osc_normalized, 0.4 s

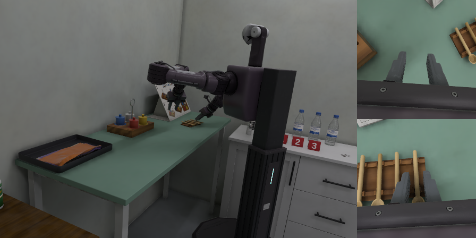R 517 -13 41, 67 24 -71, 33 -94 0, 21. L 458 239 140, 53 -12 -84, -21 -98 0, 33. Base. Camera -935 1079 489, 82 -52 -25, -52 -85 8

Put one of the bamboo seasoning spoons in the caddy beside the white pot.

[0.019, 0.009, -0.043, 0.000, 0.000, 0.000, 0.62, 0.000, 0.000, 0.000, 0.000, 0.000, 0.000, 0.40, 0.000, 0.000, 0.000]
